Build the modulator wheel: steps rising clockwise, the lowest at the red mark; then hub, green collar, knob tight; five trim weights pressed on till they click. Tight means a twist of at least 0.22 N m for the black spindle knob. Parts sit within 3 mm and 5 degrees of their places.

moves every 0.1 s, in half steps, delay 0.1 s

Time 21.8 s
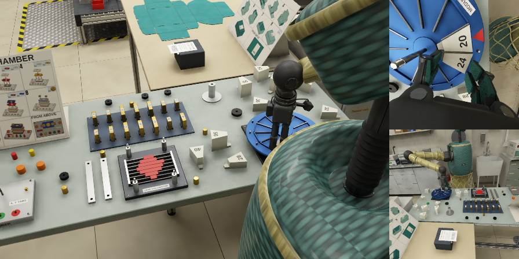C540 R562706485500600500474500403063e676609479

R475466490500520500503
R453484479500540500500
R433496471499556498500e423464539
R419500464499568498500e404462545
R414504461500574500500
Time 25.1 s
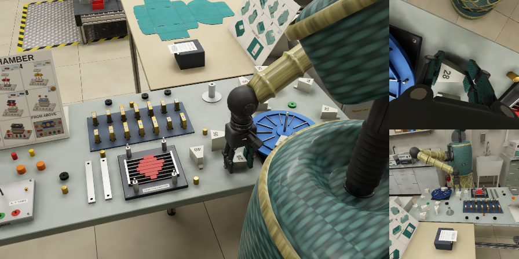C540 R529717470500600500406500467052e630600498

R502456499500492500500
R503440503500484500500
R508436509500466500500
R513440512500446500500e541486480
R517456514500430500500e542500485
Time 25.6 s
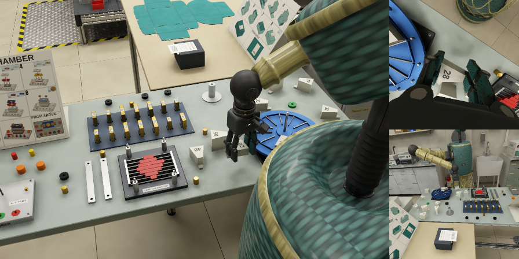C540 R531703471499600500415500448052e636594494

R520476517500420500500e538508489
R518490518500416500500e530512492
R520498517500416500500e529516494
R520500517500414500500e529518494
R520500517500416500500e529518494
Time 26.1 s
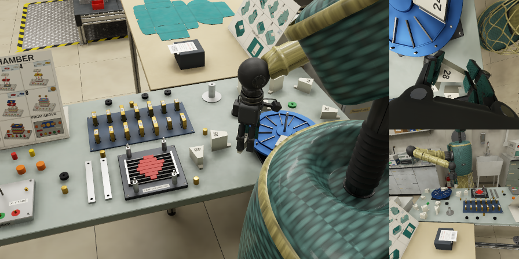C540 R536698476500600500476500403052e647596491

R521500516502416499500e529516494
R521500516500416500500
R520498517500414500500
R521498519500414500500
R520500517500416500500
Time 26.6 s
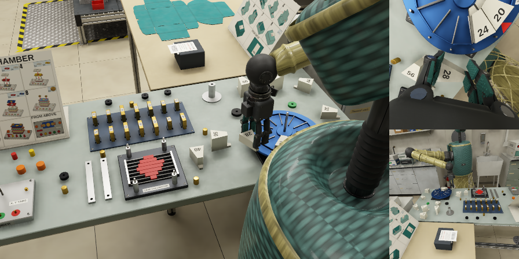C540 R543698481500600500561500421052e657601488

R520500517500416500500
R520500517500416500500e528518492
R521498516500414500500e529520491
R521500516500414500500e528514489
R520500517500416500500e525514489
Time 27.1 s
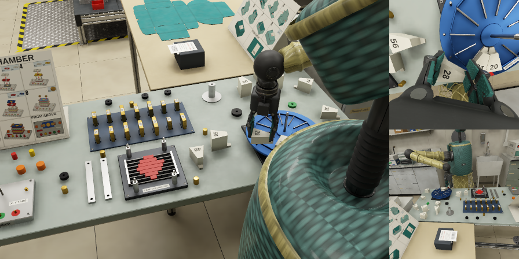C540 R548698486500600500598500482052e663605486

R520500517500416500500e521516490
R520498517500416500500e525514489
R519498516500422500500
R516500513500434500500
R509502508500454500500
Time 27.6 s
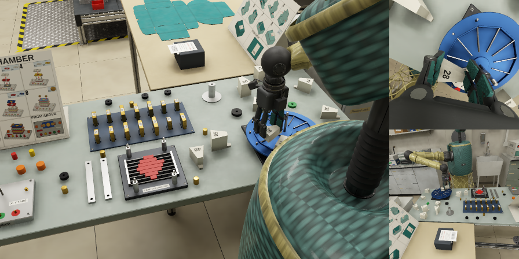C540 R554698491500600500583500556052e670609483

R505502503502472499500
R501502502502486499500
R500500500500494500500
hold
hold
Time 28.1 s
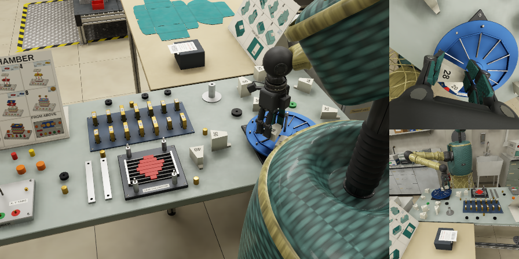C540 R555699492500600500571500571052e671610482

hold
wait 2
R497504500501500502500
R497512500
R499524498501500502500
R499534498
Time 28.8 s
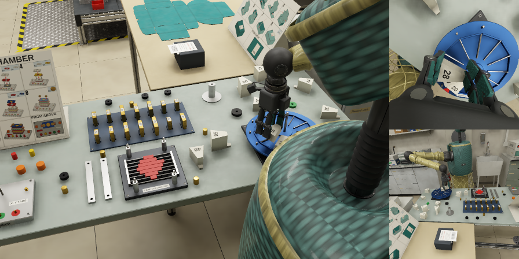C540 R555700492499600500571500571052e671610483

R499532498
R500520500
R500512500
R499506498
hold
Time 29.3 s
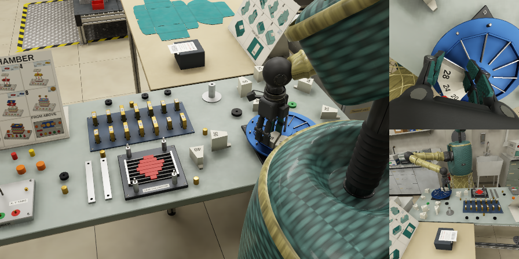C540 R555707492499600501571500571052e670612484

hold
R500500500
hold
R500500500500500500511
hold
hold
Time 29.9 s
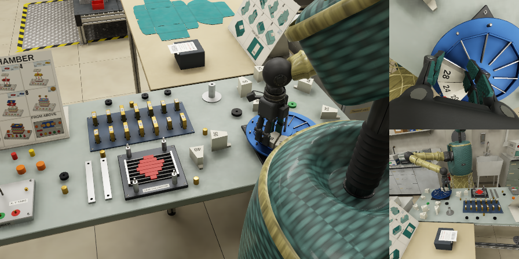C540 R555708492499600501571500571062e670612484

R499500498
R499498498
R499490498
R499478498
R500456500
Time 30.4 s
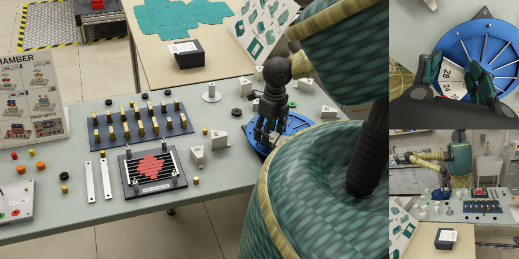C540 R555706492499600501571500571063e670612484

R500436500500500500503
R497424500e512484487
R501420502499502498500e512484487
R520428514499510498500e529492478
R538440528499520498500
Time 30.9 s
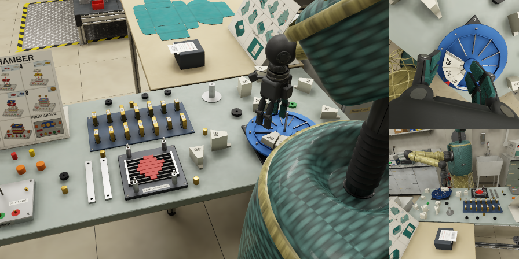C540 R556688493499600501572500570066e673608480

R556462541499528498500
R567482551500534500500
R574494553500536500500
R574498553499536498500
R572500554500538497500
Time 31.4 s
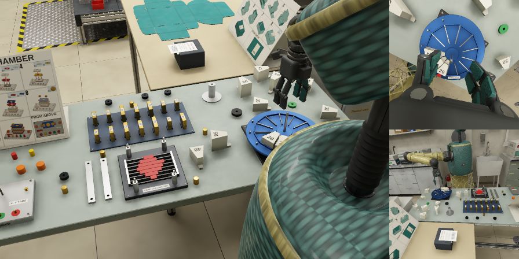C540 R573680505498600500589501546066e687614471

R572504554500538497500
R573510551500536497500
R574522553500536497500
R571540552502536499500
R569558549502534499500
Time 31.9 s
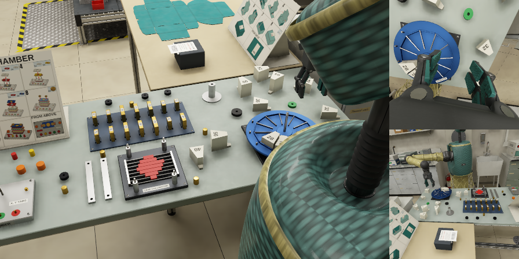C540 R593683520499600500599501513066e698624462

R565568545500532497500
R562570544500532497500
R563568546502532499500
R565562545502532499500
R555546537502526499500
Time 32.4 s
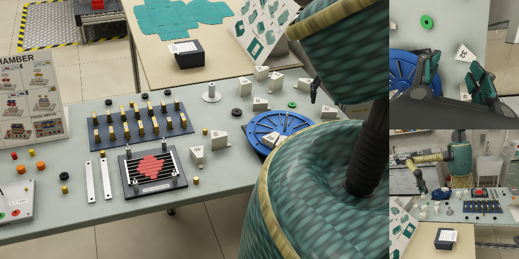C540 R613703534499600499598500479066e704634456

R539530527502520499500
R517514514
hold
hold
R497496497
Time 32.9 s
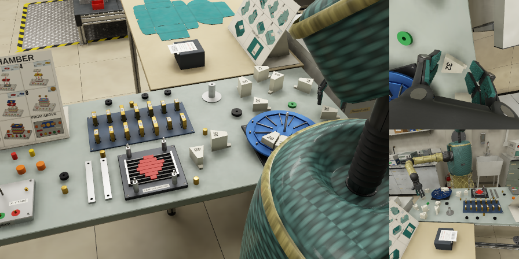C540 R618707538500600500596500471066e704635455

hold
hold
hold
hold
R501516502
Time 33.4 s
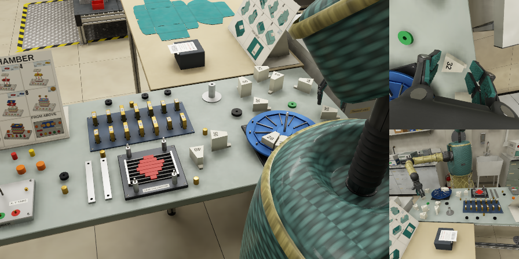C540 R618707538500600500596500471066e704635455

R504530505500502500500
R504538505
R503536503
R502524499
R499510498
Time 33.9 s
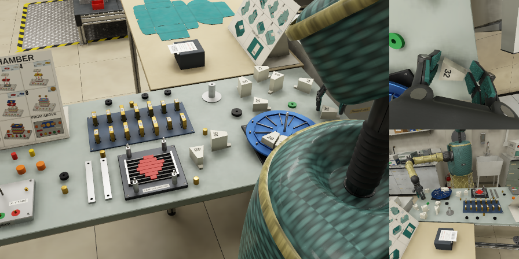C540 R619715539500600500595500470066e704635456

hold
hold
hold
hold
R499498498500500500476
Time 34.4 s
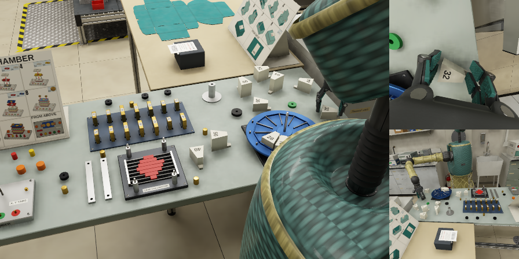C540 R619716539500600500595500470066e703635456

hold
hold
hold
hold
hold
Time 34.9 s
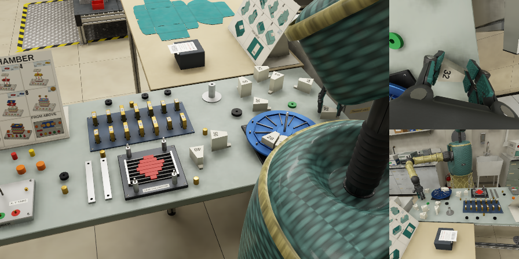C540 R619716539500600500595500470052e704635456

hold
R499490498
R495476497
R485454492500496500500
R473436484500492500500
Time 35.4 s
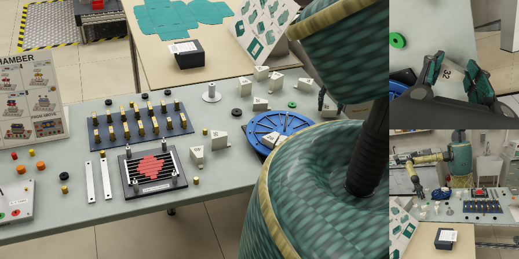C540 R618712538500600500596500470052e704635456

R454424474500490500500
R439424466499486498500
R429424463499484498500
R426428460500484500500
R424430457500482500500e480472523
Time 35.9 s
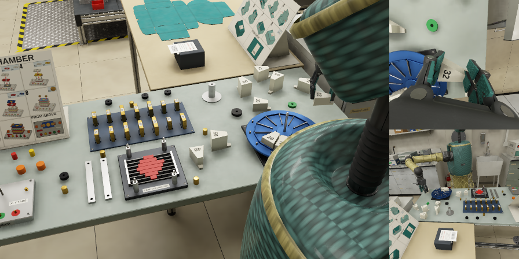C540 R604693530500600500598500482052e701630459

R424432457498482501500e472468526
R423442456497482500500
R420452456498480501500
R416468454498478501500
R414486452498478501500
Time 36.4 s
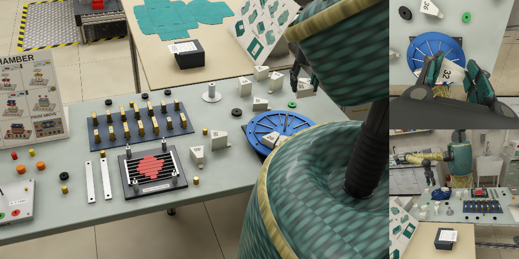C540 R583677518500600501600500500052e693619466

R412496449500480500500
R410500451498480501500
R414510452498480501500
R424524457498480501500e439476539
R442546466500486503500e452496533
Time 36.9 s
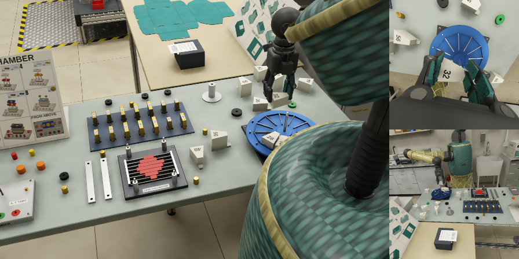C540 R559677505501600500598499520052e677605477

R462566477500492503500
R482572489500494503500
R493568495
R499550498
R499530498
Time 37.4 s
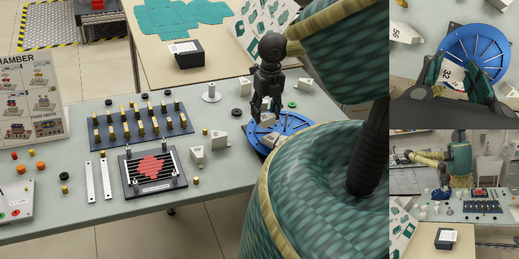C540 R552695501500600500597500526052e667607484

hold
R500502497
hold
R500500500
hold
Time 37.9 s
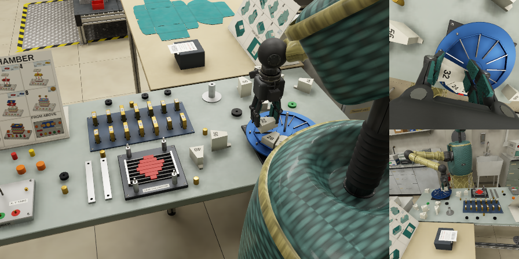C540 R552697501500600500597500526052e667608484

hold
hold
R502504499
R502512499
R502528499
R500542500
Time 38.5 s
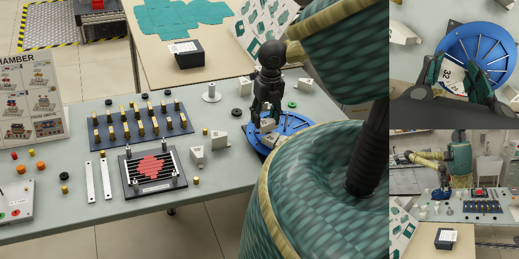C540 R553700501500600500597500526052e667609485

R499536498
R499522498
R499510498
R500506500500500500500
R500502500
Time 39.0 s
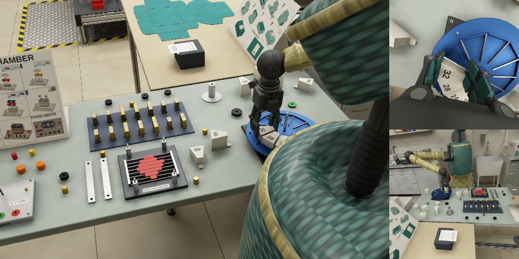C540 R552706501500600500597500526052e666610486

hold
hold
R500502500500500500511
hold
hold
hold
